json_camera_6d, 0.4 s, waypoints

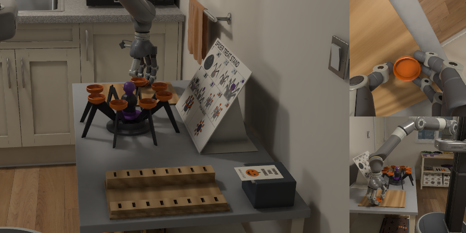R -134 -147 2382, -3 93 37, 46 -32 83, 56, tips 0 -41 176, 30 20 178, 0 38 178, -30 21 178. Base. Camera 781, 3 -93 -37
{"arm": {"position": [-0.134, -0.147, 2.382], "rotation": [-0.889, -0.197, 0.413, 0.457, -0.320, 0.830], "gripper": 0.056, "thumb": [0.000, -0.041, 0.176], "index": [0.030, 0.020, 0.178], "middle": [0.000, 0.038, 0.178], "ring": [-0.030, 0.021, 0.178]}, "base": [0.000, 0.000, 0.000]}

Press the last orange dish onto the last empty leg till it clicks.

{"arm": {"position": [-0.135, -0.167, 2.367], "rotation": [-0.887, -0.194, 0.418, 0.460, -0.317, 0.829], "gripper": 0.036, "thumb": [0.000, -0.018, 0.170], "index": [0.030, 0.009, 0.175], "middle": [0.000, 0.027, 0.176], "ring": [-0.030, 0.010, 0.174]}, "base": [0.000, 0.000, -0.001]}
